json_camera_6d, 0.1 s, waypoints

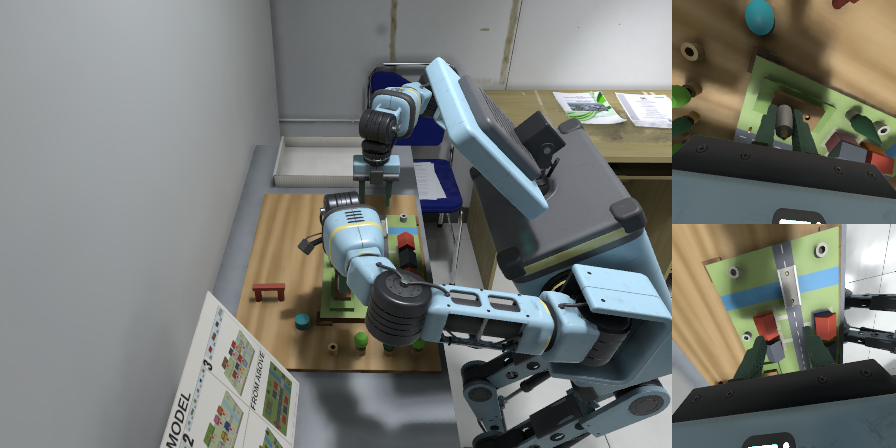R 98 -58 1394, 1 80 60, 100 1 -2, 51. L 14 135 1272, 1 80 60, -14 -59 79, 21. Base. Camera 952, -1 -80 -60
{"right": {"position": [0.098, -0.058, 1.394], "rotation": [0.025, -0.598, 0.801, 1.000, 0.009, -0.025], "gripper": 0.051}, "left": {"position": [0.014, 0.135, 1.272], "rotation": [-0.989, 0.092, -0.112, -0.145, -0.595, 0.791], "gripper": 0.021}, "base": [0.000, 0.000, 0.000]}

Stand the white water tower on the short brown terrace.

{"right": {"position": [0.097, -0.058, 1.394], "rotation": [0.025, -0.594, 0.804, 1.000, 0.008, -0.025], "gripper": 0.051}, "left": {"position": [0.015, 0.144, 1.279], "rotation": [-0.990, 0.092, -0.106, -0.140, -0.590, 0.795], "gripper": 0.011}, "base": [0.000, 0.000, 0.000]}
